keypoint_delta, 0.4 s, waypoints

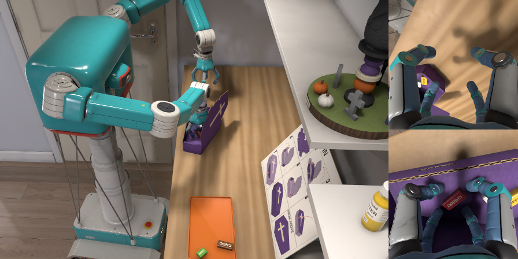R 26 979 1091, 0 100 0, 89 0 46, 43, tips 0 -28 123, 34 0 123, 0 29 123, -34 0 123. L 55 879 1332, 1 100 0, 12 0 99, 70, tips 0 42 123, 41 0 124, 0 -42 123, -42 0 123. Base. Camera 998, 0 66 75, 100 -1 0

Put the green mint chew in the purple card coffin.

R499495500497500497505500502t500498500i496500500m500501500r504500500 L500500500500500504499500495i500500500m500500500r500500500 B500500500
